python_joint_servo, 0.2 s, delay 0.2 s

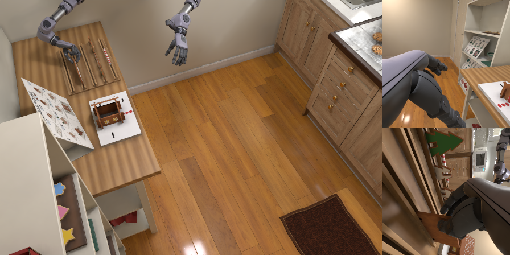R joints -2 37 92 92 -91 -150, 384 -314 93, 49 51 -71, -72 70 0, 13, tips 15 34 124, 22 62 125, 5 62 125, -11 40 65, -27 38 58. L joints -52 8 138 -35 -28 90, 297 301 244, 63 -29 -72, -63 -74 -25, 96, tips 15 12 123, 26 -105 124, 5 -106 125, -16 -106 122, -40 -102 103. Torso joints 713. Base. Camera 1475 898 1425, -54 -22 -81, -37 93 -1
right.servo_j([-0.034, 0.647, 1.605, 1.614, -1.590, -2.620])
right.gripper.move(0.013)
right.move_thumb(0.015, 0.034, 0.124)
right.move_index(0.022, 0.062, 0.125)
right.move_middle(0.005, 0.062, 0.125)
right.move_ring(-0.011, 0.040, 0.065)
right.move_little(-0.027, 0.038, 0.058)
left.servo_j([-0.907, 0.138, 2.408, -0.615, -0.488, 1.577])
left.gripper.move(0.096)
left.move_thumb(0.015, 0.012, 0.123)
left.move_index(0.026, -0.105, 0.124)
left.move_middle(0.005, -0.106, 0.125)
left.move_ring(-0.016, -0.106, 0.122)
left.move_little(-0.040, -0.102, 0.103)
torso.move(0.713)
base.move(0.000, 0.000, 0.000)

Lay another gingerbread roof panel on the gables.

right.servo_j([-0.032, 0.637, 1.596, 1.599, -1.592, -2.627])
right.gripper.move(0.014)
right.move_thumb(0.015, 0.032, 0.125)
right.move_middle(0.005, 0.061, 0.125)
right.move_ring(-0.011, 0.040, 0.066)
right.move_little(-0.027, 0.037, 0.059)
left.servo_j([-0.907, 0.139, 2.407, -0.615, -0.488, 1.579])
